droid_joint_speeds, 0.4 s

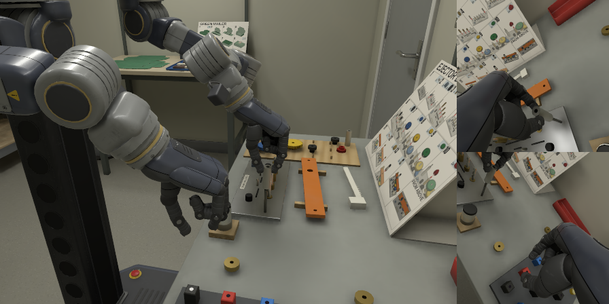R joints 96 92 -96 109 103 -49 -22, 407 -351 139, 0 0 -100, 87 50 0, 12, tips 15 28 124, 15 67 126, 6 43 74, -10 41 66, -21 39 59. L joints -12 68 -71 81 26 -104 86, 470 -117 117, -1 0 -100, -98 -17 1, 3, tips 16 -34 125, 16 -60 126, 6 -44 65, -10 -42 58, -21 -41 53. Torso joints 567. Base. Camera 545 -718 426, -22 88 -42, 97 24 -2

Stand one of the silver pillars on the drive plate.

[0.00, 0.00, 0.00, 0.00, 0.00, 0.00, 0.00, 0.87, 0.000, 0.000, 0.000, 0.000, 0.000, 0.000, 0.000, 0.000, 0.000, 0.000, 0.000, 0.000, 0.000, 0.000, 0.000, 0.00, -0.04, -0.02, 0.00, -0.03, 0.03, 0.02, 1.00, 0.000, 0.000, 0.000, 0.000, 0.000, 0.000, 0.000, 0.000, 0.000, 0.000, 0.000, 0.000, 0.000, 0.000, 0.000, 0.000, 0.000, 0.000, 0.000]
